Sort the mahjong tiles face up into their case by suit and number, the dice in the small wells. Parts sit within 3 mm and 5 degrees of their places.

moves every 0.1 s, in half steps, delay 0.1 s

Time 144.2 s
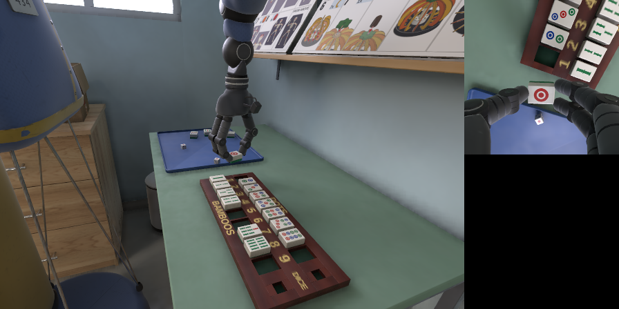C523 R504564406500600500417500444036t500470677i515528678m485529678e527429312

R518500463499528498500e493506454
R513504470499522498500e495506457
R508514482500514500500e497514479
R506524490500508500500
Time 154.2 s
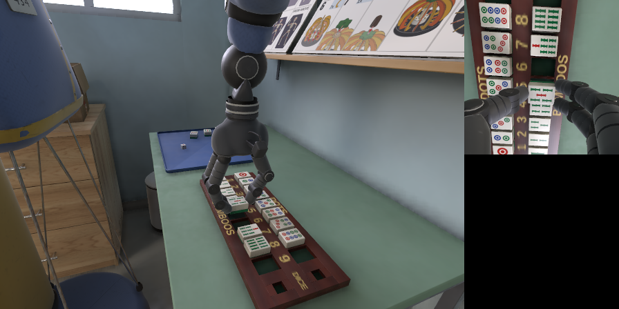C523 R504570356500600500406500467036t500470677i515528678m485529678e510437260

hold
hold
R498498501
R498498501
hold
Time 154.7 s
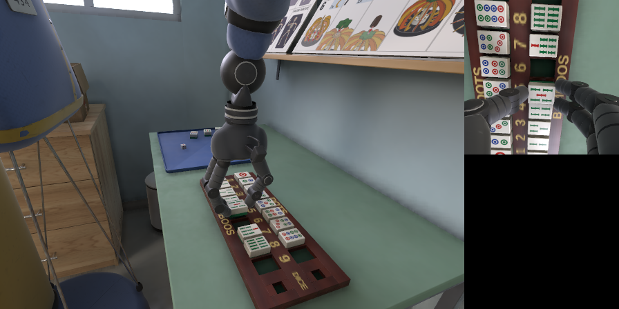C523 R504572356500600500406500467036t500470677i515528678m485529678e510438260

R497500504
R497504504500502500500
R497506504
R498506501
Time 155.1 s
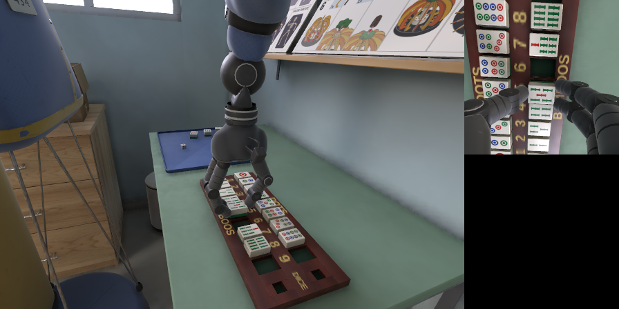C523 R504572356500600500405500467036t500470677i515528678m485529678e511439261

R498506501
R498504501
hold
hold
